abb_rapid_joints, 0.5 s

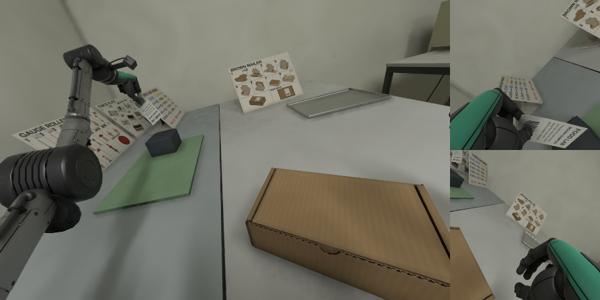R joints 92 55 -30 130 67 -76 32, 572 -115 903, 36 22 -91, 78 46 42, 11, tips 15 34 124, 23 60 125, 6 60 126, -10 40 66, -21 39 59. L joints 124 41 -12 36 14 -70 -13, 737 647 977, 27 28 -92, -86 -35 -36, 0, tips 15 -44 122, 17 -52 124, 6 -45 63, -10 -43 56, -22 -41 51. Torso joints 19. Base. Head 29 2. Camera 306 44 1033, 74 49 -46, 43 -87 -24
T_ROB_R: MoveAbsJ [92.2,54.8,-30.5,129.9,66.5,-76.0,32.1], vmax, fine, tool0;
T_ROB_R: g_MoveTo 10.6;
T_ROB_R: Set_thumb [15.0,34.1,124.0];
T_ROB_R: Set_index [23.3,59.6,125.2];
T_ROB_R: Set_middle [6.4,59.7,125.5];
T_ROB_R: Set_ring [-10.4,39.9,66.2];
T_ROB_R: Set_little [-21.4,38.8,59.2];
T_ROB_L: MoveAbsJ [124.0,41.0,-11.7,35.8,14.4,-70.5,-13.3], vmax, fine, tool0;
T_ROB_L: g_MoveTo 0.0;
T_ROB_L: Set_thumb [14.8,-44.2,121.7];
T_ROB_L: Set_index [16.8,-52.3,123.7];
T_ROB_L: Set_middle [6.3,-44.6,63.2];
T_ROB_L: Set_ring [-10.1,-43.1,56.0];
T_ROB_L: Set_little [-22.2,-41.3,50.9];
Set_torso [18.9];
Set_base [0.0,0.0,0.0];
Set_head [29.1,2.4];

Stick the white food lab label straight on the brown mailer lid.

T_ROB_R: MoveAbsJ [92.3,54.8,-30.5,129.8,66.5,-76.1,32.1], vmax, fine, tool0;
T_ROB_R: g_MoveTo 10.3;
T_ROB_R: Set_thumb [15.1,33.9,124.0];
T_ROB_R: Set_index [23.8,59.6,125.7];
T_ROB_R: Set_middle [6.3,59.7,125.6];
T_ROB_R: Set_ring [-10.5,40.0,66.4];
T_ROB_R: Set_little [-21.1,38.8,59.3];
T_ROB_L: MoveAbsJ [118.2,42.4,-9.4,44.9,17.2,-74.9,-13.0], vmax, fine, tool0;
T_ROB_L: g_MoveTo 0.4;
T_ROB_L: Set_thumb [21.2,-77.9,100.2];
T_ROB_L: Set_index [24.7,-18.4,100.7];
T_ROB_L: Set_middle [6.3,-44.6,63.0];
T_ROB_L: Set_ring [-10.8,-43.3,55.6];
T_ROB_L: Set_little [-21.9,-41.3,51.0];
Set_base [0.1,-0.1,0.0];
